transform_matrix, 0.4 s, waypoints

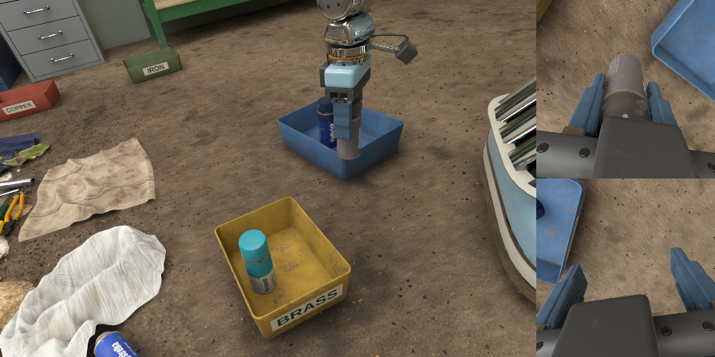R 539 -406 262, 0 0 -100, 0 -100 0, 94. L 508 3 178, 0 0 -100, -17 -99 0, 44. Camera 423 534 484, 36 -71 -61, -93 -34 -15
right matrix: 1.000 0.001 -0.002 0.539 0.001 -1.000 0.000 -0.406 -0.002 0.000 -1.000 0.262; gripper: 0.094
left matrix: 0.986 -0.168 -0.002 0.508 -0.168 -0.986 0.004 0.003 -0.003 -0.003 -1.000 0.178; gripper: 0.044

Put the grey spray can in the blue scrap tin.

right matrix: 1.000 0.001 -0.001 0.539 0.001 -1.000 -0.001 -0.405 -0.001 0.001 -1.000 0.262
left matrix: 0.992 0.126 0.001 0.503 0.126 -0.992 -0.003 -0.105 0.001 0.004 -1.000 0.169; gripper: 0.038
